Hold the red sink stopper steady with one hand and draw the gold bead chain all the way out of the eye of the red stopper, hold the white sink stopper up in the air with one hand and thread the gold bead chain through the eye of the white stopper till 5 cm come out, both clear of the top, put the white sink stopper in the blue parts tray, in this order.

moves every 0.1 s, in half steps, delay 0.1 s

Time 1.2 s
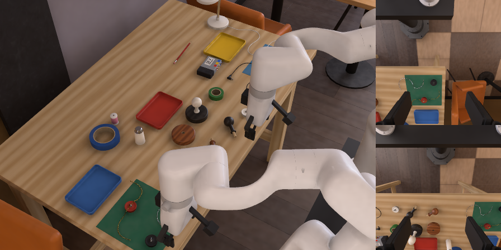C548 R548760480500600500446500416089e653702495 L488761394500600500446500416089e593712385

hold
R496502499500502500500 L498502502500502500500
R490506498498506498493 L494506507502504500496
R476514497495512495500 L488514516502512502500
R461524493492520490488 L482522525503518505497
R445532492491528488500 L474530533505524507500
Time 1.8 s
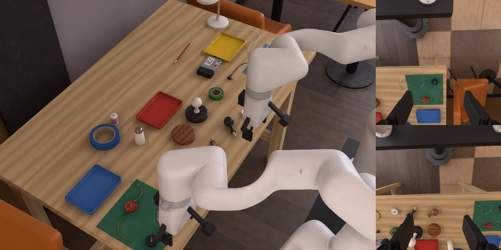C548 R545762479502600498442500419080e650703495 L487763396499600501442500419084e593712384

R437538488489534487493 L469534536506528508496
R429540486487536487500 L466538542506532508500
R429542486485538486493 L466538542506532508497
R428540484484536488500 L466538543508532508500
R429540486482538490492 L466538542508532508496
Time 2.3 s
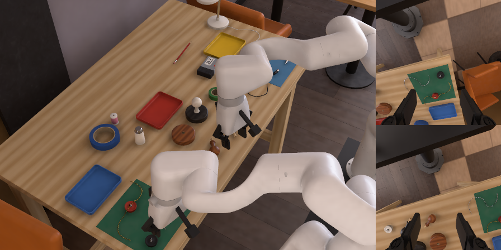C548 R529771476511598486421500439062e630707495 L479771405495600507424500435075e588709380

R427540486482536490500 L466538543509532506500
R429542488481538492493 L466538543509532506497
R428540484481536494500 L464538543509532506500
R427540488481538494493 L466538542511534507497
R425542487480538496500 L466538543511534505500
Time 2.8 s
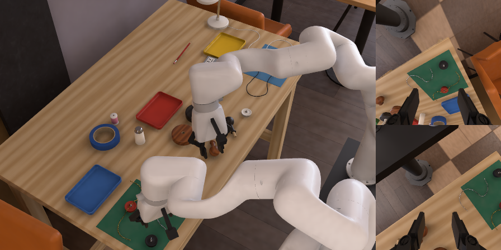C548 R512780473512594468406500465046e612717496 L471780416493599515409500458066e577705375

R427542486480538496493 L466538542511532505496
R425540485478538499500 L466538543509532504500
R425540485478536499500 L466540542509532504500
R425540485479538501500 L466538543512532503500
R425538485479538501500 L466538542512532503500
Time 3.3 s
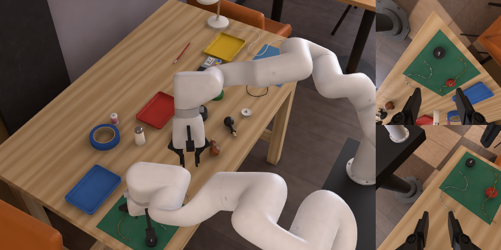C548 R494790469502587451400500496035e600728498 L463790426496597525401500485061e560703366

R425538485479538503500 L468538542510532500500
R425540485479536503500 L467540544510532500500
R425542485480538506500 L466538542510530500500e404538464
R425538485480538508500 L466536542510530500500e410544473
R423538485482538508500 L467536544510532500500
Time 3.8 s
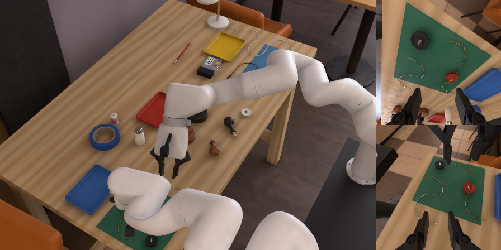C548 R476800466483578439404500527035e593738500 L455799436504594533401501511061e537709356

R425540485482538508500 L467538544511532498500
R427536486483536511500 L469538538511530498500
R433532487483532511500 L470534534509528498500
R449526490488526509500 L479526528506522499500
R467518492492518506500 L485516519504514499500
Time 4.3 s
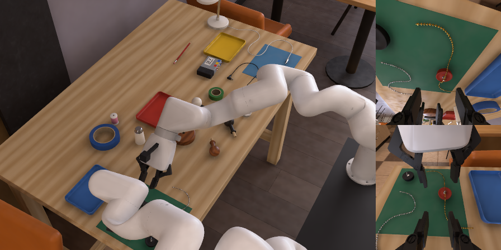C548 R459809463461567437415501553035e587749499 L448807446515591538407501536061e517722355

R483506494497510505500 L492510508
L495504503502502500500
hold
hold
hold
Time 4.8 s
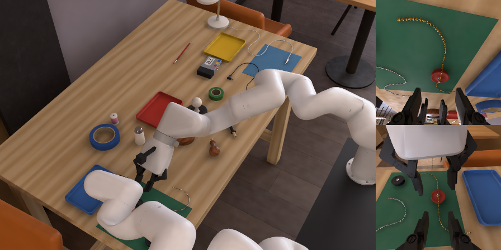C548 R456811463456564438419500558035e586752498 L447809448517591539408500540061e513726356

R498498500
R500500500500500500497
R498502500 L500502500
R498508498500500500489 L500508502500500500495
R495516495 L501518506
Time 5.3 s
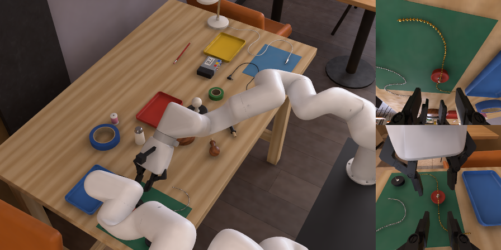C548 R456810463455564438419500558029e586752498 L446809448517591539408500540061e513726356

R494526492500500500493 L500528510500500500493
R492528490 L499532512
R494526492 L500534510500500500496
R495522495 L501528506
R497516497 L501520504500500500494
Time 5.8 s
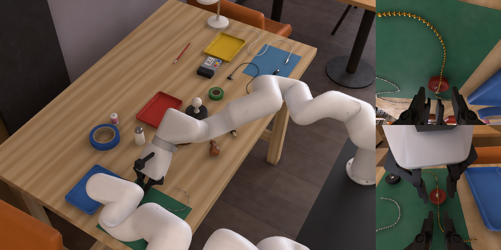C548 R454816461456564438418500558017e585757497 L446816450517591539408500540048e511728357

R498512500 L502512502
R498506500500500500497 L500506500
R500504500
hold
L498500500
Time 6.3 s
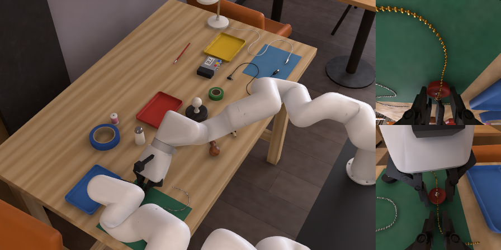C548 R454818461455564438419500558014e584759496 L447818450517591539408500540042e510729358

L498500500500500500494
hold
R500504500
hold
hold
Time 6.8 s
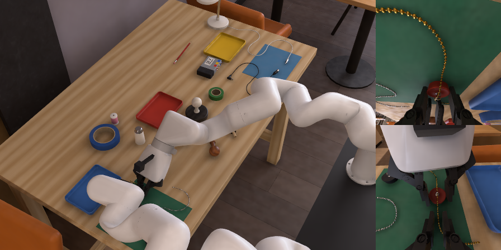C548 R454818461455564438419500558014e584759497 L447818450517591539408500540038e510729358

L500500500500500500495
hold
hold
hold
R500506500500500500493
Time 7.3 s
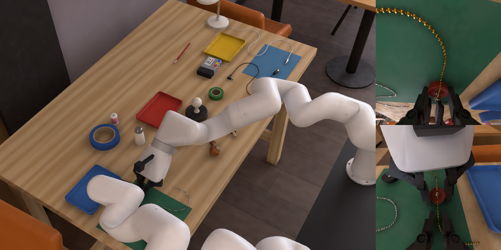C548 R454818461455564438419500558014e584759497 L447818450517591539408500540036e510729358

R500506500500500500493
R500506500500500500493
R500506502500500500494
hold
hold
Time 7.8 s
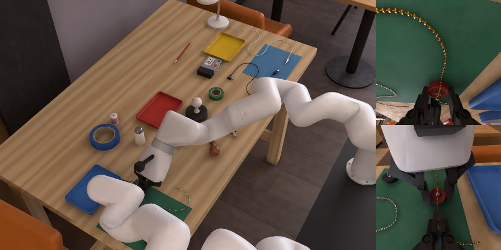C548 R454818461455564437418500558002e584759497 L447818450517591539408500540035e510729358

hold
hold
hold
hold
hold
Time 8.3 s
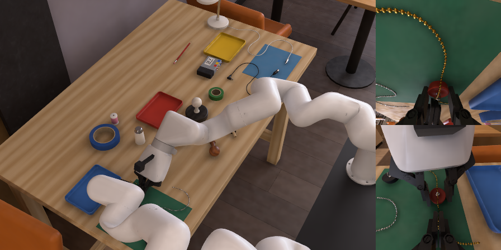C548 R454818461455564437418500558002e584759497 L447818450517591539408500540035e510729358

hold
R501504504
R505498507
R509490516502502498500
R516478528502504498500
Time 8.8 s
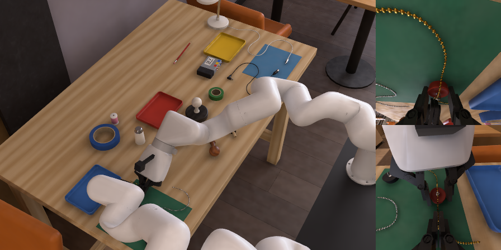C548 R454818461455564437419500558002e584758497 L447818450517591539408500540036e510729358

R521466535502508498500e521436505
R529458544503514497500
R536462549505518495500
R538462560506522493500
R537462564506522493500
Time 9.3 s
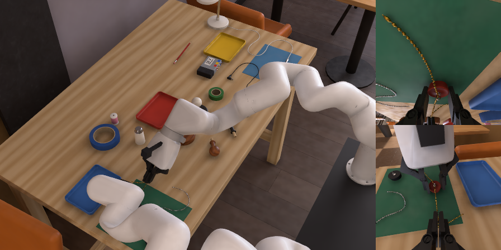C548 R461810471450566444425500566002e590743498 L447818450517591539408500540035e510729358

R538460558506522493500
R538462558506522493500
R540460560506524493500
R538460560506524493500
R539462556506522493500
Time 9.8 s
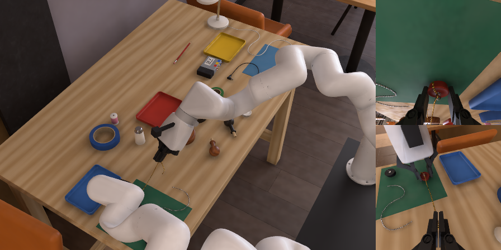C548 R470801486444571457440501580002e601728499 L447818450517591539408500540036e510729358

R534466551505520495500
R526474539503514497500
R517484524503510497500
R509492514
hold
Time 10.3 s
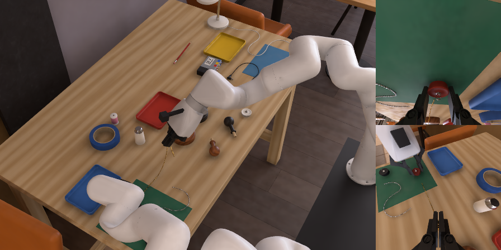C548 R477794496442574467451500587002e609719498 L447818450517591539408500540035e510729358

hold
hold
R498498500
hold
hold
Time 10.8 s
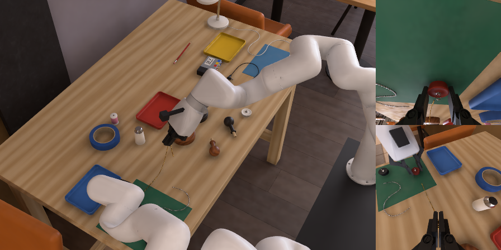C548 R477794496442574467451500587002e609719498 L447818450517591539408500540035e510729358

hold
hold
hold
hold
hold
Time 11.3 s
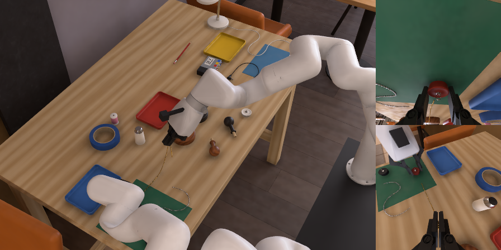C548 R477794496442574467451500587002e609719498 L447818450517591539408500540035e510729358

hold
hold
hold
hold
hold
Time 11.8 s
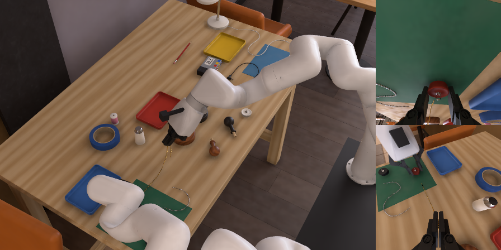C548 R477794496442574467451500587002e609719498 L447818450517591539408500540035e510729358

hold
hold
hold
hold
hold
